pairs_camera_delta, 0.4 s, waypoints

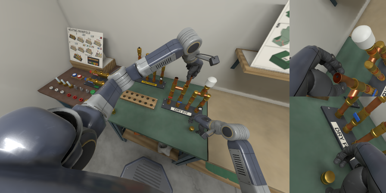R 314 192 615, 0 63 77, -28 -74 61, 50, tips 15 14 124, 24 79 125, 7 79 125, -10 41 66, -21 39 60. L 255 -108 538, 1 63 77, -79 48 -39, 15, tips 15 -32 124, 24 -61 125, 6 -61 126, -10 -43 56, -22 -42 51. Base. Head 22 51. Camera 1445, 0 -63 -77

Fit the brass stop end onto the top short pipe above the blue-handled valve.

R: position x=-1 y=+6 z=+8 grip=-7 thumb thumb_x=+0 thumb_y=+2 thumb_z=+0 index index_x=+0 index_y=-3 index_z=+1 middle middle_x=+0 middle_y=-3 middle_z=+0 ring ring_x=+0 ring_y=+0 ring_z=-1 little little_x=+0 little_y=+0 little_z=+0 | L: position x=+0 y=+5 z=+7 rotation rx=+0.9 ry=-0.1 rz=+0.0 grip=-15 thumb thumb_x=+1 thumb_y=-12 thumb_z=-3 index index_x=-1 index_y=+6 index_z=-2 middle middle_x=+0 middle_y=+6 middle_z=-2 ring ring_x=-1 ring_y=+1 ring_z=+0 little little_x=+0 little_y=+0 little_z=+0 | base forward=+0 left=+0 turn_left=+0.0
